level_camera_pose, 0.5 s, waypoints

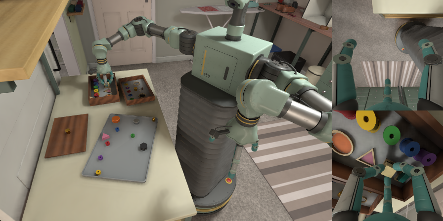R -372 724 1079, -1 100 -1, -28 0 96, 26, tips 0 -16 146, 19 11 146, -20 12 146. L 233 524 391, 0 100 0, -69 0 72, 142, tips 0 82 147, 71 -41 147, -71 -41 147. Base. Camera 764, 2 66 75, 100 -3 0
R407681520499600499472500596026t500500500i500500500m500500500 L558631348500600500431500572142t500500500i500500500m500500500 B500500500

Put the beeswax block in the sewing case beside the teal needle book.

R407682520499600499472500596011t500507497i485494494m515494494
